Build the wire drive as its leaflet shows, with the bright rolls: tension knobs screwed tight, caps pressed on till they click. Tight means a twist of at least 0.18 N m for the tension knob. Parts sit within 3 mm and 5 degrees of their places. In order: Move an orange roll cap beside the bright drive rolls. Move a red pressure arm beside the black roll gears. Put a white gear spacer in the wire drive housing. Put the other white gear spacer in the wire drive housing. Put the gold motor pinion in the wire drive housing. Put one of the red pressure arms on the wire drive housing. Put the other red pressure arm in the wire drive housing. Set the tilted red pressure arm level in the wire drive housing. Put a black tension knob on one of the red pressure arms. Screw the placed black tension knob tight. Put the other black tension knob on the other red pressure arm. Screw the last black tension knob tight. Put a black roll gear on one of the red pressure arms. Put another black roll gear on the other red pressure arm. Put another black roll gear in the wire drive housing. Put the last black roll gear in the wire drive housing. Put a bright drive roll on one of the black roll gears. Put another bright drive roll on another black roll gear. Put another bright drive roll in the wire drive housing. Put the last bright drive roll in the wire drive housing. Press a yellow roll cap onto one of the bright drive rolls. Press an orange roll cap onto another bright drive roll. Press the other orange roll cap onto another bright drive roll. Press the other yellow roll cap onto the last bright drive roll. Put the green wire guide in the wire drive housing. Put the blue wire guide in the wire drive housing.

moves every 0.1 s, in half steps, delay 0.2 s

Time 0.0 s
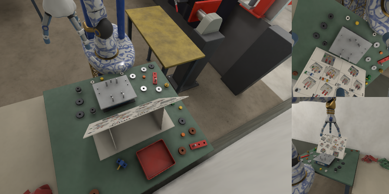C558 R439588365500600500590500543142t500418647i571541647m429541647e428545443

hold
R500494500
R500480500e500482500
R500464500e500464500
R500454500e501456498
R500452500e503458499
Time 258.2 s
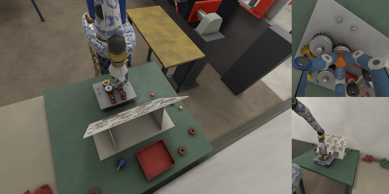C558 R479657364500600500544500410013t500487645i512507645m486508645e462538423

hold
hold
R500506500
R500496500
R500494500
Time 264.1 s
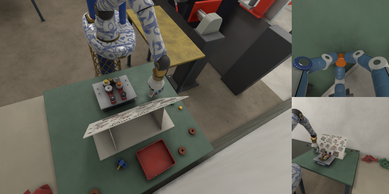C558 R529674364500600500554499416014t500486646i513508645m486507646e488558411

R419440492502484501500
R408444491502482501500
R406446491502480501500
R403450492501480503500
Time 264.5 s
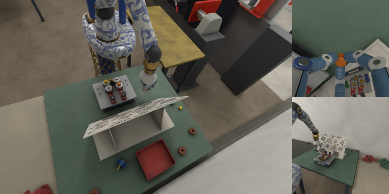C558 R512660362501600500563499422014t500486646i513508645m486507645e475546416

R401454491501480503500
R399460490501482503500
R398464489502482501500
R398474492502480501500
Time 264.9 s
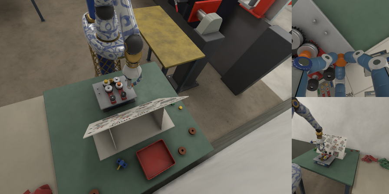C558 R493651360501600499573499431014t500486646i513508645m486507645e465541421

R403484492501482503500
R419504492501486503500i483490490m518492490
R440518493502492501500
R465526496502496501500
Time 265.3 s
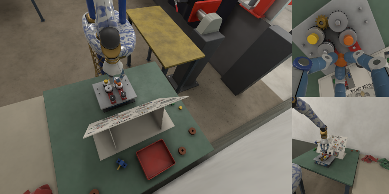C558 R472646359501600500581499442014t500486646i513508645m486507645e456537425

R487522499
R497514501
hold
hold
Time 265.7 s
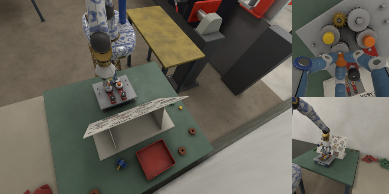C558 R466651358500600501583500444014t500486646i514508645m486508645e453538422

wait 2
R498502499t500515492i480489487m521490487
R497506501t500520488i475486482m526487482
R497510501i474485481m527487481
R499514502t500520488
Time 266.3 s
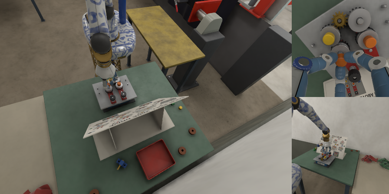C558 R465652358500600500583500444014t500487646i513508645m486508645e453538422

R500514500
R500512500
R500512500
R500516500
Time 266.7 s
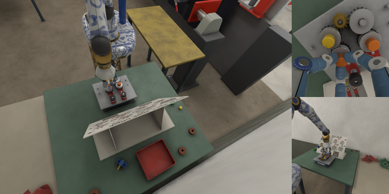C558 R465654358500600500583500444013t500487645i513508645m487508645e453539421

R500518500500500500500
R502520501
R501516503
R501518503
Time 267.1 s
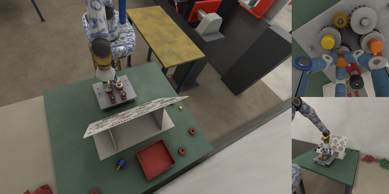C558 R465656358500600500583500444013t500487645i514507645m487508645e453540419

Rm525485482
R501516503
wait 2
R501506503
R501496503
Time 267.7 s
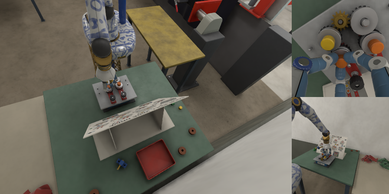C558 R465657358500600499583500444013t500487645i513507645m487508644e453540419

R501492503
R501492503500500500500
R501492503
hold
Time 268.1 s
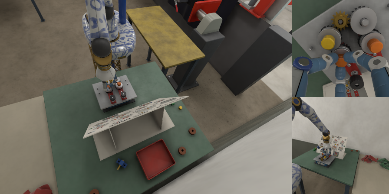C558 R465656358500600500583500444013t500487645i513507645m486508645e453540420

hold
Rt500510495i486492492m514492492
Rt500500499i499500500m501500500
Rt500499500i501500500m499500500
Rt500499500i501500500m499500500
Rt500498500i502501499m500500499
Rm500500499
